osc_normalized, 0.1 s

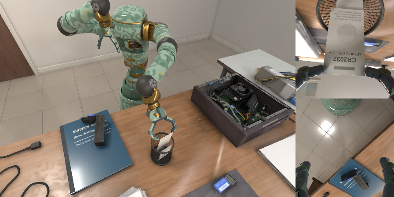R 357 32 261, 0 0 -100, 0 100 0, 83, tips 0 -50 96, 0 49 97. L 634 381 152, 43 55 -71, -80 60 -1, 44, tips 0 27 85, 0 -27 85. Camera 924 422 589, -68 -25 -69, -34 94 0

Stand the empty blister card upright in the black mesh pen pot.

[0.000, 0.000, 0.000, 0.000, 0.000, 0.000, -1.00, 0.000, 0.000, 0.000, 0.000, 0.000, 0.000, 0.000, 0.000, -0.069, 0.000, 0.000, 0.000, 0.30, 0.000, 0.000, 0.000, 0.000, 0.000, 0.000]
